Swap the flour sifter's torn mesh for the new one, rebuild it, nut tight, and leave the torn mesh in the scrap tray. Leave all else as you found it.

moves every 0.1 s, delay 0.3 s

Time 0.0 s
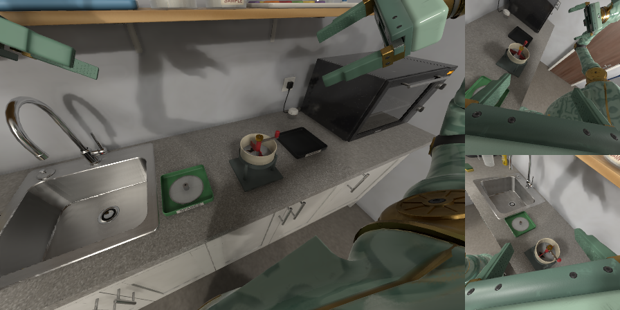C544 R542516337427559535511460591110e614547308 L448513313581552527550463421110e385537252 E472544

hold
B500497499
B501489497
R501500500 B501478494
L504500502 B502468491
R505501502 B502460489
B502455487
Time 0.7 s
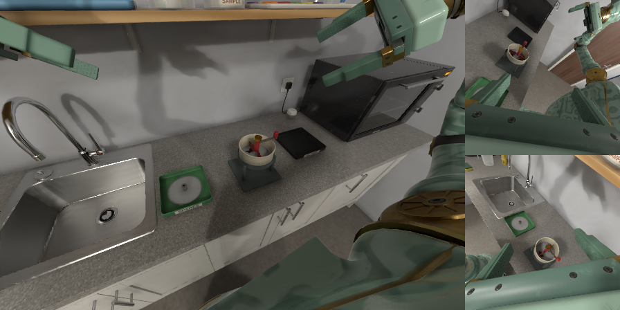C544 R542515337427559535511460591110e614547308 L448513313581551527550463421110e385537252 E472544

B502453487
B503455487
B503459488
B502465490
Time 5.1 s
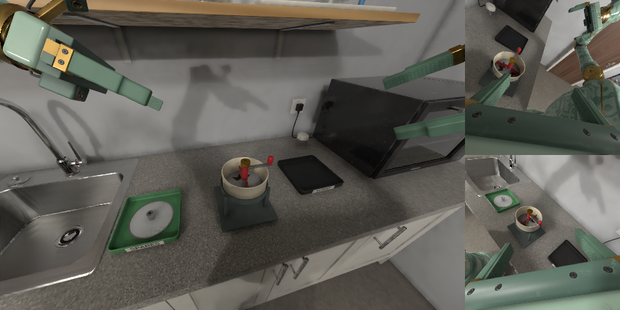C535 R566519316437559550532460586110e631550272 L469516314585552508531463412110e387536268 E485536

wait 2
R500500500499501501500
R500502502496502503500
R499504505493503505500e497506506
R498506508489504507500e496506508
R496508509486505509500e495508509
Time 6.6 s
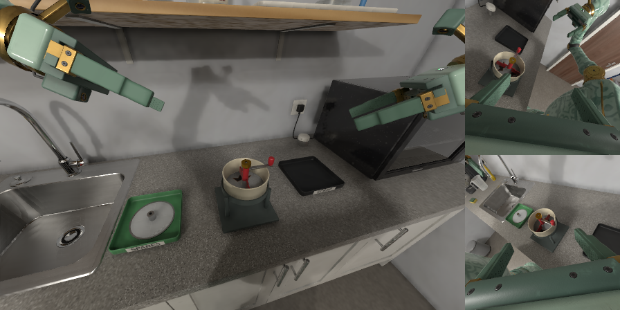C535 R558529327426561529553525581110e623558284 L469516314585552508531463412110e387536268 E485535

R461516511468510500500
R458516508469510496500e473493530
R457516506471511493500e473487528
R457516503473513489500e471484527
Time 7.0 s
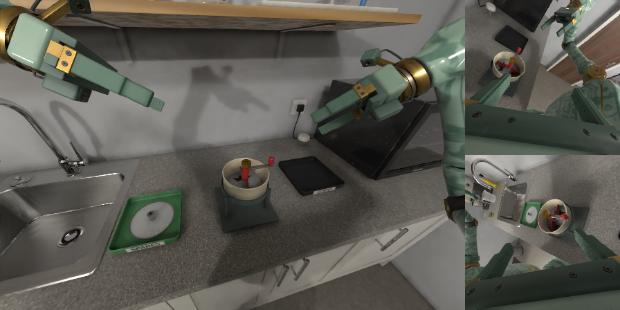C535 R545536332425565512559557558110e616559294 L469516314585552508531463412110e387536268 E485535

R459516501475515486500e469480526
R461516500478517483500e470477523
R466516499482518481500e472473519
R471515500486519480500e473471516
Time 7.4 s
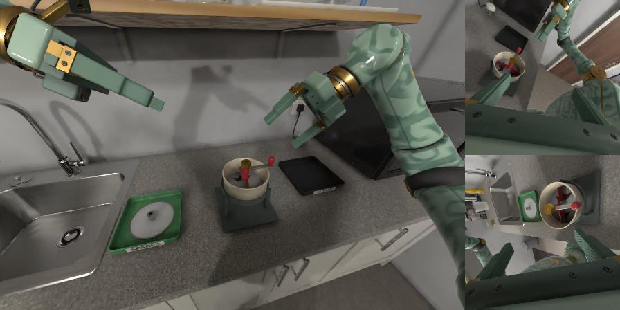C535 R527543335435576494574564519110e604554306 L469516314585552508531463412110e387536268 E485535

R477514500489520479500e474471513
R482514502492521479500e475470510
R487512504496522480500e477471507
R492510505499521482500e481473504
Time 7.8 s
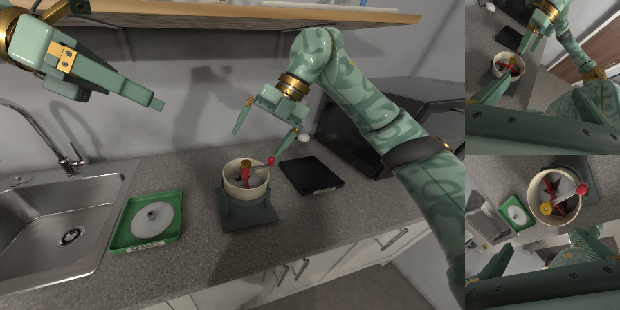C535 R513550335457589487590541482110e592543315 L469516314585552508531463412110e387536268 E485535

R497508505501520484500e484476502
R500505506502518486500e487477500
R501504506503516488500e487481500
R501502505503513490500e490483499
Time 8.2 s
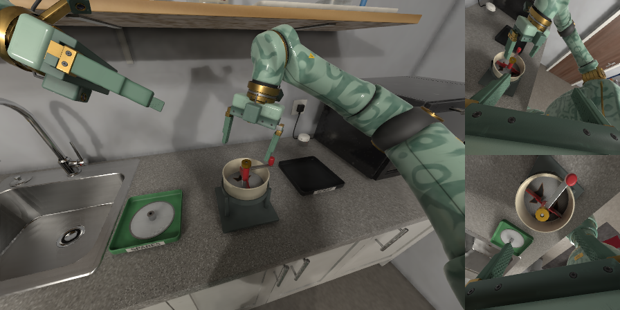C535 R508555337481598492587513452110e582531318 L469516314585552508531463412110e387536268 E485535

R502501504503510493500
R502500503502506495500
R501500501501503497500
hold
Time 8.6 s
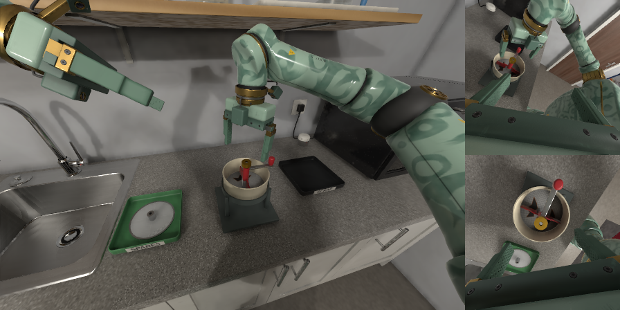C535 R508556339498600499574501433110e576521318 L470516314585552508531463412110e387536268 E485535

hold
hold
hold
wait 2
R501499499
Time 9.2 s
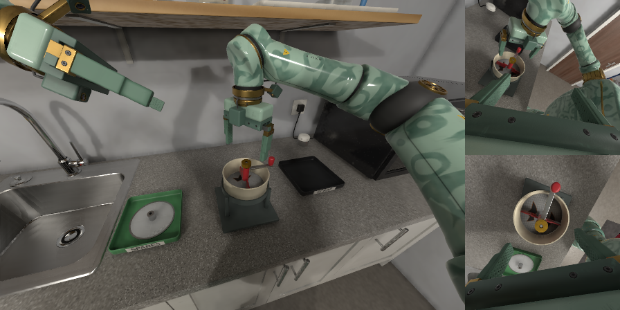C535 R509557340500600500573500431110e575520318 L469516314585552508531463412110e387536268 E485535

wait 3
R503509503500500500460
R505519507500500500460
R505528506500500500460
R502530502500500501472
